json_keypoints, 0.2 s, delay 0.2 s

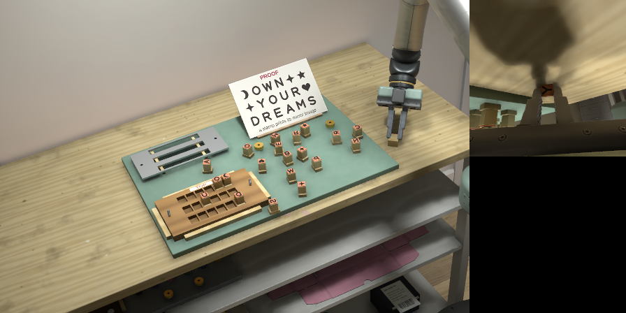R 113 -355 19, 48 49 -73, -72 70 0, 17. Base. Camera 970 829 1107, -26 -75 -61, -91 41 -12
{"arm": {"points": [55.7, -413.8, 106.6, 126.3, -367.8, 19.2, 100.0, -342.3, 19.1]}, "base": [0.0, 0.0, 0.000]}

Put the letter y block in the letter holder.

{"arm": {"points": [78.7, -411.7, 161.5, 134.4, -362.2, 67.0, 120.5, -347.9, 68.4]}, "base": [-0.2, 0.0, 0.000]}
